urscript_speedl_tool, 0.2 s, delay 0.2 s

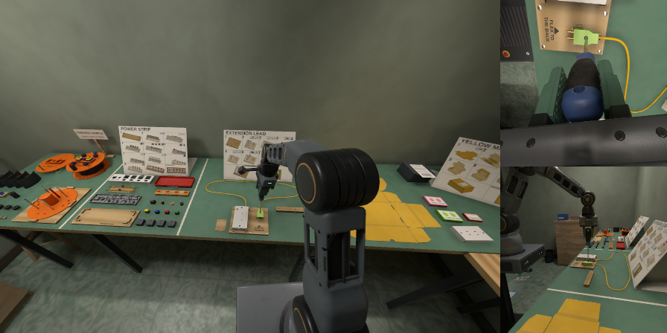R 49 545 477, -17 98 -4, -20 0 98, 31. Base. Camera 745, 0 66 76, 100 0 0

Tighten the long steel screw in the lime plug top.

speedl(in_tool([0.003, -0.002, 0.002, 0.33, 0.02, -1.99]), a=5)
rq_move(196)
set_base([0.000, 0.000, 0.00])
